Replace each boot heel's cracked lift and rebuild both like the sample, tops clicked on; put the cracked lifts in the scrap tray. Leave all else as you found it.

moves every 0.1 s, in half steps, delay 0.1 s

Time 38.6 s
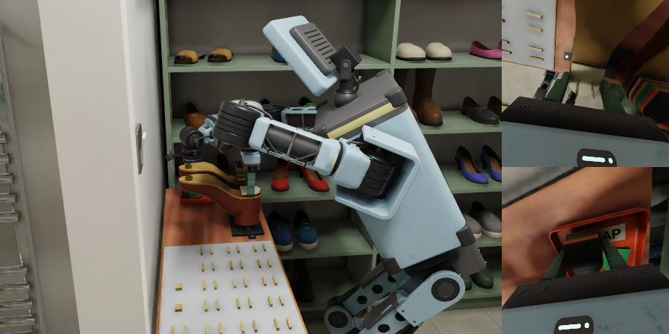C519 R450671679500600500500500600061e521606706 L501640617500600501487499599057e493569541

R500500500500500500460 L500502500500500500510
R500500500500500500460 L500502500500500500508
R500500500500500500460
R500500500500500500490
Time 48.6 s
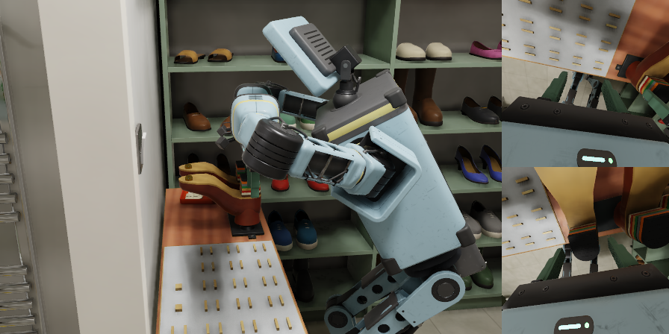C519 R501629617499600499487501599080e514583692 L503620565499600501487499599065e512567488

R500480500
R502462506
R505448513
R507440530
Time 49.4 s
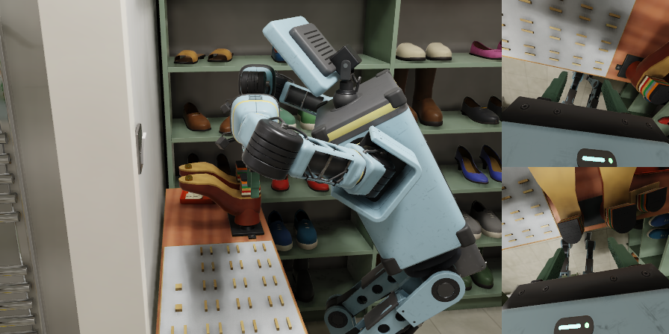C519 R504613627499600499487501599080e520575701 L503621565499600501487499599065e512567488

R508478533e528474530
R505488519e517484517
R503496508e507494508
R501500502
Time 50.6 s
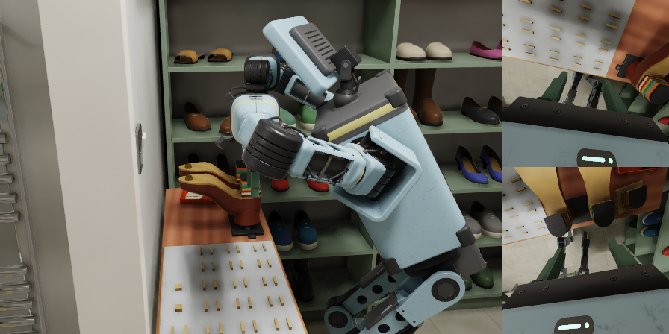C519 R506607635499600499487501599080e526569708 L503620565499600501487499599065e512567488

done
